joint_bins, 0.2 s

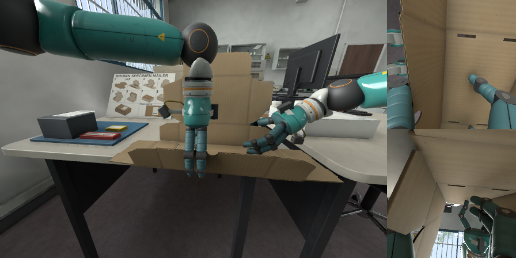R joints 82 69 -68 91 -39 44 1, 548 -100 42, 5 85 -52, -99 -3 -14, 71, tips 0 -45 145, 12 43 147, -12 43 147. L joints 105 44 -77 105 -96 84 85, 451 33 19, -2 -1 -100, 100 1 -2, 62, tips 0 41 145, 12 -38 146, -12 -39 146. Torso joints 370. Base. Head 7 18. Camera 185 11 185, 94 11 -31, 12 -99 0

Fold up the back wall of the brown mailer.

128 128 128 128 128 128 128 113 128 129 128 128 128 128 128 128 128 128 128 128 128 128 128 128 130 128 130 127 128 126 128 128 126 128 128 128 128 128 128 128
